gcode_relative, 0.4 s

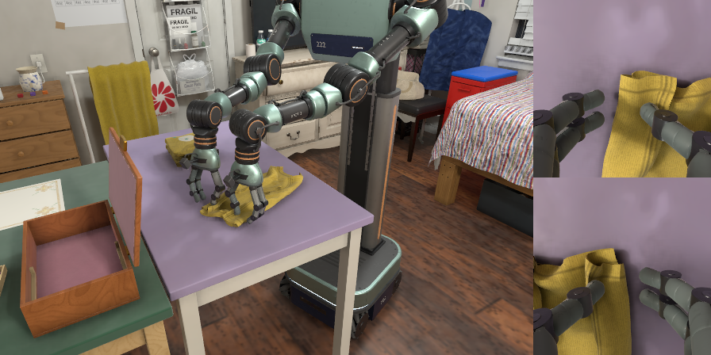R 673 -68 32, 15 5 -99, 12 -99 -3, 33, tips 0 -26 146, 12 24 147, -12 24 147. L 658 68 30, 10 -3 -100, 11 -99 4, 34, tips 0 26 146, 12 -25 147, -12 -25 147. Base. Camera 1228 676 563, -65 -60 -46, -67 74 -3

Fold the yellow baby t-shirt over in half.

T1 G91 G1 X0.0 Y3.7 Z-7.4 A-0.8 B0.4 C-0.3 S34.7
T1 M100 (thumb) 0.0 -1.8 0.0
T1 M100 (index) 0.0 1.8 0.1
T1 M100 (middle) 0.0 1.8 0.1
T2 G91 G1 X0.2 Y-3.6 Z-7.0 A0.5 B0.1 C0.0 S33.8
T2 M100 (middle) 0.0 -1.6 0.1
